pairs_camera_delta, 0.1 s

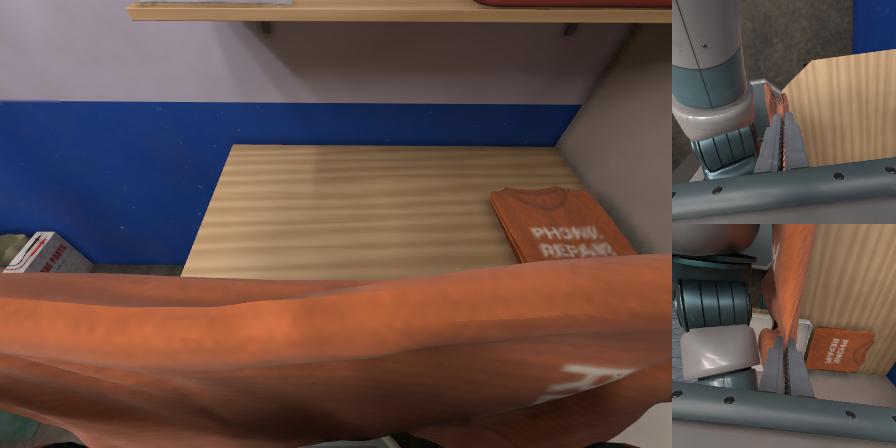R 246 20 124, 21 57 80, 0 -81 58, 4. L -287 20 125, 0 58 82, -1 -82 58, 4. Base. Head 0 50. Camera 1407, 0 -64 -77

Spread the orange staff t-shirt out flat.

R: position x=+0 y=+27 z=+34 rotation rx=-1.6 ry=+0.0 rz=+0.0 grip=-3 | L: position x=+1 y=+26 z=+34 rotation rx=-1.6 ry=+0.0 rz=+0.0 grip=-2 | base forward=+0 left=+0 turn_left=+0.0
